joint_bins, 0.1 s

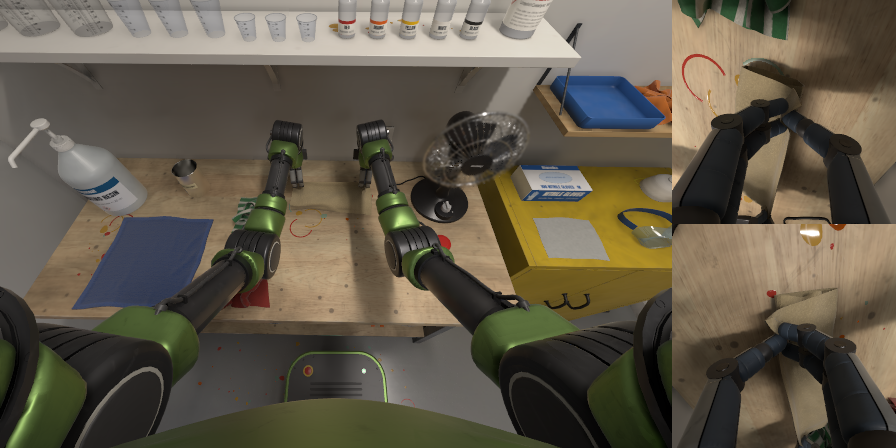R joints -12 40 62 -8 -74 -164, 715 -100 971, -18 1 -98, -98 7 18, 0, tips 0 -6 144, 12 3 145, -12 4 146. L joints -8 39 65 -6 -75 -167, 714 135 972, -18 -2 -98, 98 7 -18, 0, tips 0 7 145, 12 -4 146, -12 -3 146. Torso joints 686. Base. Head 0 58. Camera 105 0 1677, 53 0 -85, 0 -100 0

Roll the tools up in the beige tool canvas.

128 129 126 127 129 128 0 128 128 128 128 128 128 128 128 128 128 128 126 128 129 128 0 128 128 128 128 128 128 128 128 128 128 128 128 128 128 128
